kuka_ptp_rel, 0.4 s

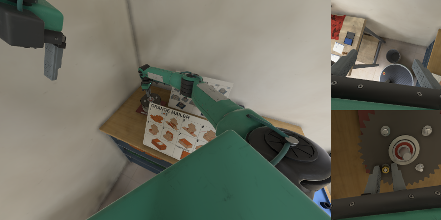R joints 75 20 -82 39 -102 81 152, 795 -268 114, 0 -1 -100, -73 68 -1, 21. L joints 151 15 -105 106 134 -115 -66, 379 100 619, 10 59 -80, 64 -66 -40, 110. Torso joints 806. Base. Head -30 49. Camera 124 -40 714, 57 -33 -75, -50 -87 0

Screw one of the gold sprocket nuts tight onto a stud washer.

R: PTP_REL {A1 0.25, A2 0.26, A3 -0.77, A4 0.48, A5 0.67, A6 -0.30, A7 -23.91}
